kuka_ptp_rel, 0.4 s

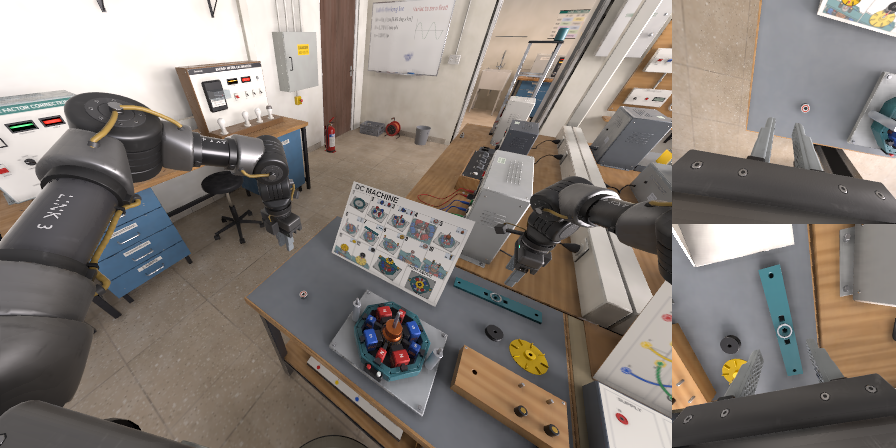R joints 96 29 -128 51 -65 26 -133, 648 -424 131, 0 0 -100, 93 -37 0, 60. L joints 109 26 -125 89 -64 17 -53, 581 260 195, 0 0 -100, -41 -91 0, 24. Torso joints 782. Base. Camera 134 16 687, 75 15 -65, 19 -98 0

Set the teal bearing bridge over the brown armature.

R: PTP_REL {A1 -2.60, A2 -1.04, A3 -0.55, A4 -4.35, A5 1.25, A6 1.28, A7 -1.95}
L: PTP_REL {A1 0.01, A2 -0.08, A3 0.01, A4 0.02, A5 -0.02, A6 0.00, A7 0.08}
